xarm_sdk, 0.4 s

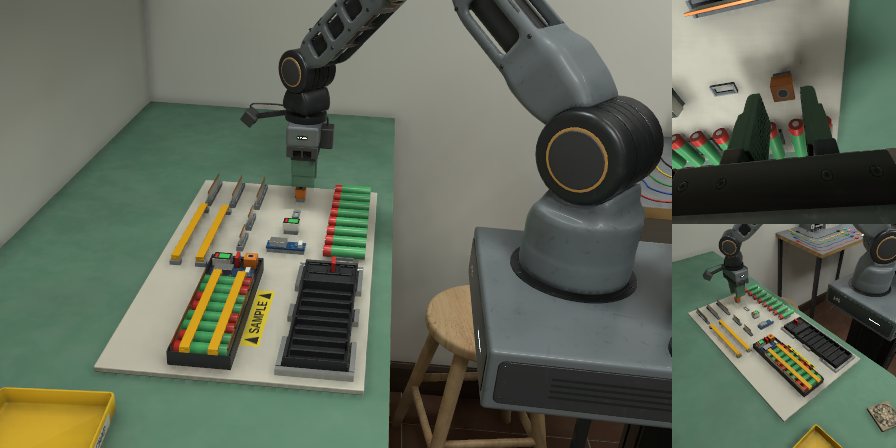R 459 -316 56, 0 0 -100, 4 -100 0, 30. Base. Camera 291 849 559, 8 -89 -45, -99 -11 5
arm.set_servo_cartesian([458.6, -316.1, 56.4, -179.9, 0.1, 2.3])
arm.set_gripper_position(270)
base.move(0.0, 0.0, 0.0)

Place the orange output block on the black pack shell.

arm.set_servo_cartesian([458.3, -315.8, 45.6, -180.0, 0.0, 1.8])
base.move(0.2, 0.0, 0.0)
